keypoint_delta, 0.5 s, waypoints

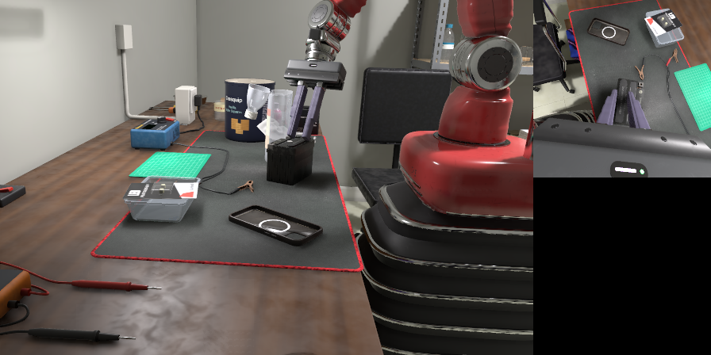R 79 210 989, -24 87 -44, -88 0 47, 24. Camera 321, 1 30 95, 100 -3 0

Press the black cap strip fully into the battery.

R500498501480501510522501488
